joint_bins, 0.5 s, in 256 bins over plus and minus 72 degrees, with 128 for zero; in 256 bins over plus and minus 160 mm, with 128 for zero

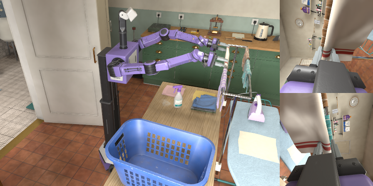R joints 102 9 89 44 -133 -45 -16, 844 -88 1342, 99 3 -16, 16 0 99, 31. L joints 119 18 49 49 -114 -22 -13, 855 213 1344, 99 -4 -16, -16 1 -99, 31. Torso joints 841. Base. Camera 733 -1700 2032, -26 81 -53, 95 30 -1

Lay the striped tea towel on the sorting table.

128 125 127 121 130 132 124 84 126 125 127 122 134 130 122 83 128 128 128 128
